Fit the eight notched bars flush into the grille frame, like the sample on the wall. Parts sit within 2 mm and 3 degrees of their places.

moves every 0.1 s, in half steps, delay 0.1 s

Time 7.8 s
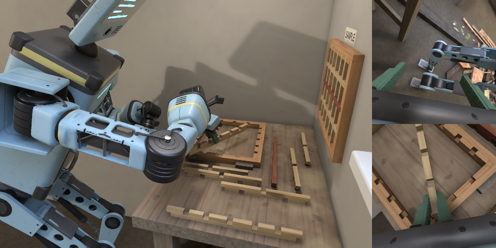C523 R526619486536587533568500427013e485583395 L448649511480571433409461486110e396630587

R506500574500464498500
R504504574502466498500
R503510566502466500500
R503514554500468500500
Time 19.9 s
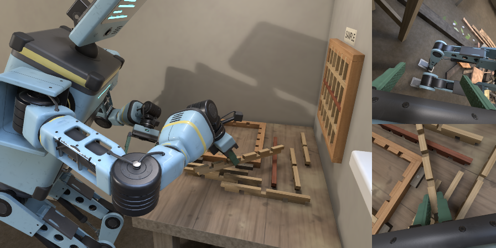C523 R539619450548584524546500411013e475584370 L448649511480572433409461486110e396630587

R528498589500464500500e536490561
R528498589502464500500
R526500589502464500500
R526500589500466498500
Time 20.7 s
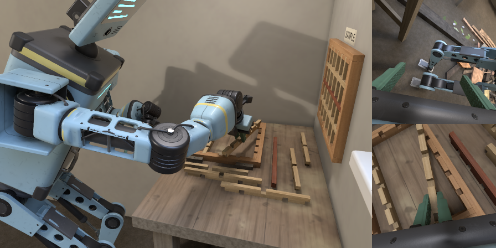C523 R552619490527585546586501448013e488581406 L448649511480572433409461486110e396630587

R524514571502468498500
R516520552502476498500
R512522535500484498500
R507514517500492500500
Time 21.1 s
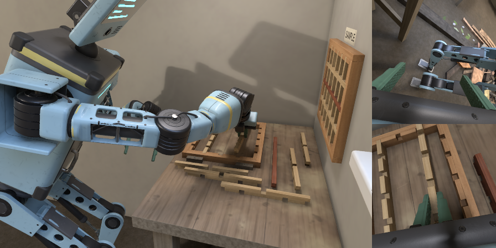C523 R555623501519584551594500465013e488580420 L448649511480571433409461486110e396630587

hold
hold
hold
hold
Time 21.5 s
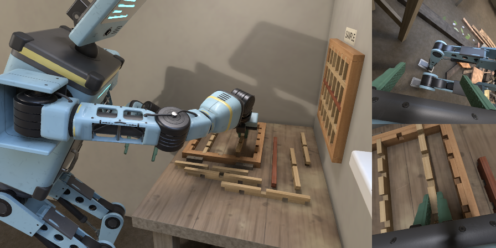C523 R556624503518584551594500467013e488580425 L448649511480571433409461486110e396630587

R498502502
R496504503500498500500
R496508503
R500510500
R500510500
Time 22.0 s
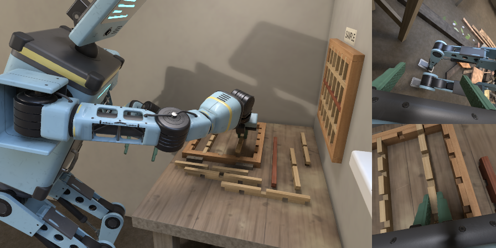C523 R555625503517584551595500468013e487580425 L448649511480571433409461486110e396630587

R500508498
R499506496
R499506496
R500508500
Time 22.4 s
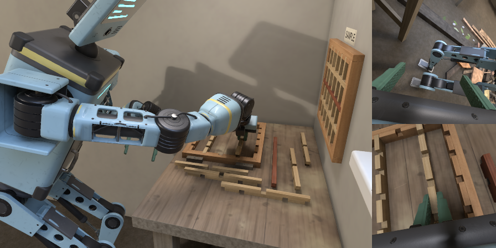C523 R555627503517584551595500468013e487581425 L448649511480571433409461486110e395630587

R500510500
R500510500
R500510500
R504508499
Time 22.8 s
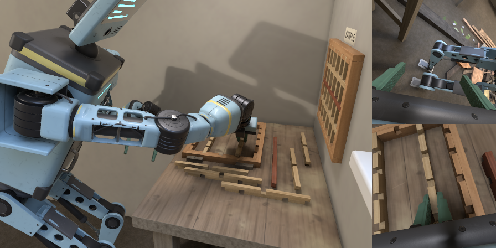C523 R555629503517584551595500468013e487582425 L448649511480571433409461486110e396630587

R506504499
R504506499
R500508500
R498510500
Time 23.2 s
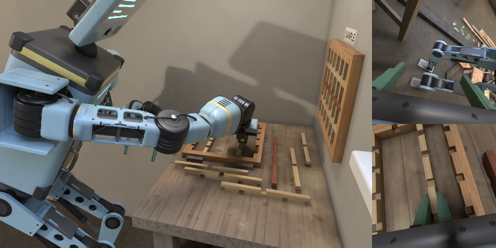C523 R556630503517584551595501468013e487582426 L448649511480571433409461486110e396630587

R498510500
R500510500
hold
R500504500
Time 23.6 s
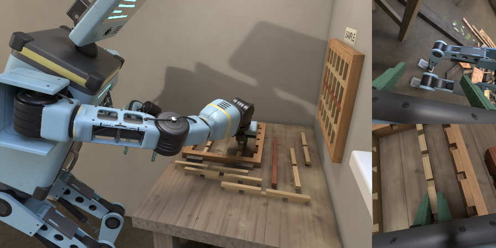C523 R556632503517584552595500468013e486584426 L448649511480571433409461486110e396630587

hold
hold
R500502500500500502517
hold
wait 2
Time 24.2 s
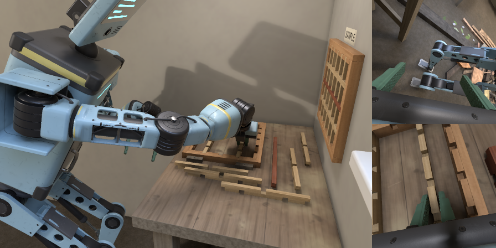C523 R556633503517584552595501468027e486584426 L448649511480571433409461486110e396630587

R500498500
hold
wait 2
R498472498500502500494
R495446493500506500500
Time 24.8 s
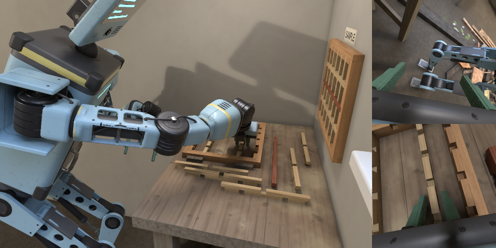C523 R556632503517584552595501468030e486584426 L448649511480571433409461486110e396630587

R491448479498516500500
R485466468498528500500
R482476466500534502500
R480480465500536502500
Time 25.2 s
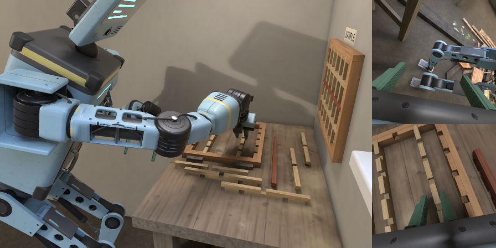C523 R554622499523584548590500456024e488581416 L448649511480571433409461486110e395630587

R478486463500536502500
R478490461500536502500
R477494455498536502500
R474494452498536502500
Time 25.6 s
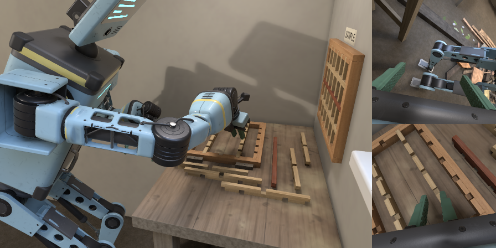C523 R548618489536585539572501431024e488580402 L448649511480571433409461486110e395630587

R472498450498536502500
R470502450498536502500
R472504450500536502500
R474504452500536502500
